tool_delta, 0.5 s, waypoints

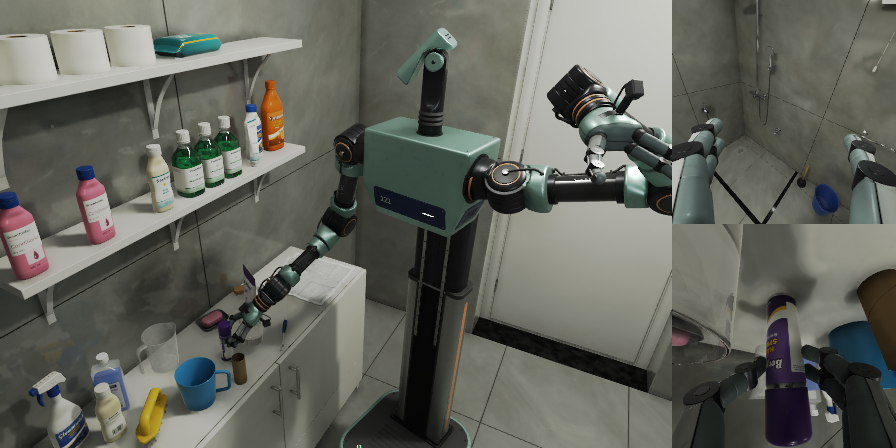R -357 1047 1182, -71 65 -27, 35 0 -93, 35, tips 0 -26 144, 12 26 146, -12 26 146. L 433 244 603, 6 29 -95, -99 -8 -9, 126, tips 0 75 145, 12 -74 147, -12 -74 147. Camera 1135, 0 47 88, 100 0 0

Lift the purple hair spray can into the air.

R459507468498500498485t500530487i500475491m500475491 L465532518489486497475t500484501i500519501m500519501
